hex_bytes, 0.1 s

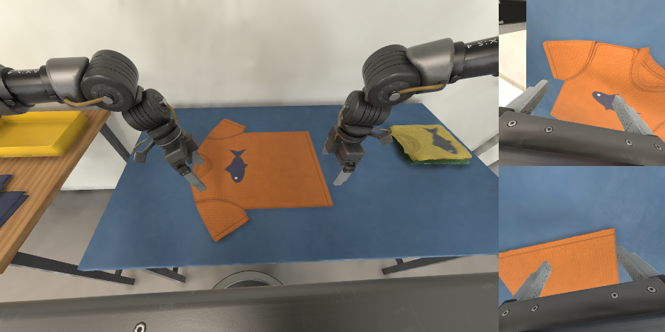R 257 454 347, 0 100 0, 5 0 -100, 110. L -142 434 305, 38 91 -16, -24 26 93, 110. Base. Head -3 53. Camera 1364, 0 80 61, 100 0 0

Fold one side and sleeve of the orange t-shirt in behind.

8008008008008008000008218277F378D8A5872000800800800800800
